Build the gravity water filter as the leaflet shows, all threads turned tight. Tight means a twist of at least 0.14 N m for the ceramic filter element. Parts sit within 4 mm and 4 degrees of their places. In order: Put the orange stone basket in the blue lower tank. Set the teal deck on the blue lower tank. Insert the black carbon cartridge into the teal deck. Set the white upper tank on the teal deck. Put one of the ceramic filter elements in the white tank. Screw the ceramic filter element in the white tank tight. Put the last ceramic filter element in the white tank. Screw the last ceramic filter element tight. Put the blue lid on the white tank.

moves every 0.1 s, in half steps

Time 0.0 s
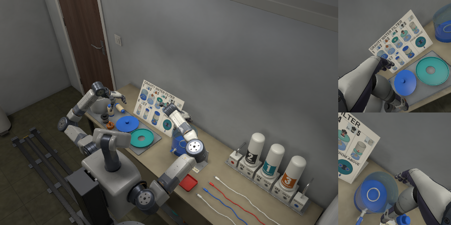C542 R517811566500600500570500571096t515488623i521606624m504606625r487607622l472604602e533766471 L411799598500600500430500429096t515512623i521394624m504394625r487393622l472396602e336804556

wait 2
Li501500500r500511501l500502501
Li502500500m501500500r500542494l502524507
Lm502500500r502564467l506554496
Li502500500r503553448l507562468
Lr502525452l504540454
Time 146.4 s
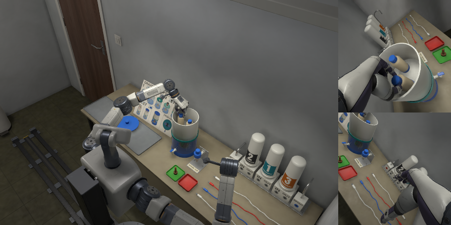C542 R567779446500600500537500593096t515488623i521606624m504606625r487607622l472604602e547790369 L518804581501600500421500561014t516473624i515433625m506455563r490458556l478458551e426777573

L500502500498510501500t499503500
L498492501498478501500
L500482500501452502500
L500480500500424500500i500499500m500501504r500500503l500501501
L500482500500406500500t500501500m500501505r500501504l500500503e437468516
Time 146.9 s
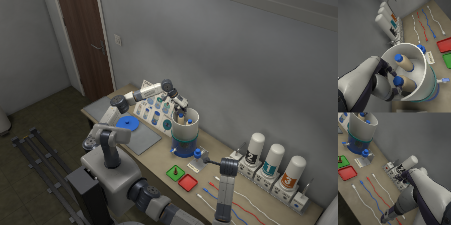C542 R567779446500600500537500593096t515488623i521606624m504606625r487607622l472604602e547790369 L518802581500600500404500529017t515475624i515431625m506456564r490459557l478459552e421776574

L499490498500398500500m500502507l501502505
L500496497500396500500m500500506r500501506l500501503
L502500499499394498500m500500506
L502500499499396498500m500499504r500500504l501501503
L502500499500392500500r500500502
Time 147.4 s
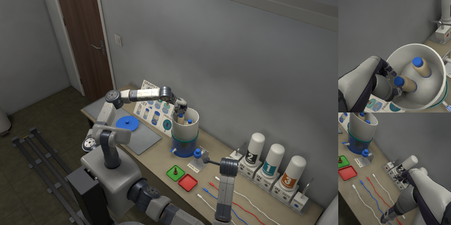C542 R567779446500600500537500593096t515488623i521606624m504606625r487607622l472604602e547790369 L517801581500600500417500444017t515476624i515430625m507457573r490460564l478461557e414766575

L502500499500390500500m500500502r500500502l501501503e557456473
L503500500500386500500t500501500l500500502
L503502500501384502500
L502508499501382502500e601486449
L502512499500384503500e602498443
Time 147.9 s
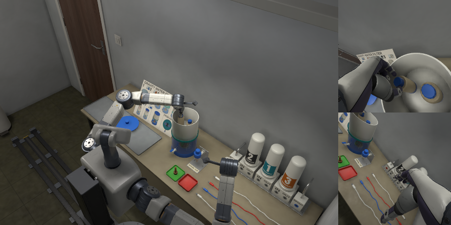C542 R567779446500600500537500593096t515488623i521606624m504606625r487607622l472604602e547790369 L518801581501600501502501400018t515477624i515430625m507457574r490460566l479461559e432758566

L500514500498396501500t500497500i500504500e593508445
L500514497498416501500e574506449
L499510498500446503500t500497501i500504500e548496460
Lt500497501i500504500
L499500498500494500500t500497500i500499500
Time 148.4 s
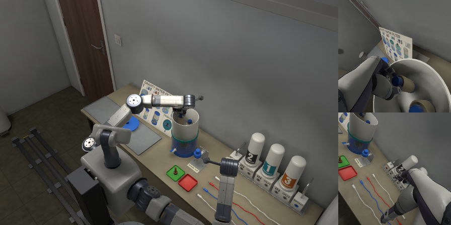C542 R568779446500600500537500593096t515488623i521606624m504606625r487607622l472604602e547789369 L518804581500600500551500414014t515474625i515433626m507457574r490460566l479461559e448758555

L499500498t500496499i500505499m500500499r500500499
Lt500491497i501511497m500500497r500500497l500500498
L500502500500504500500t501486496i502517495l501500497
L500504500500520500500t501484495i503517494m500500497r500500497
L500508500500542500500t501482495i503518494m500500497r500500497l501499497
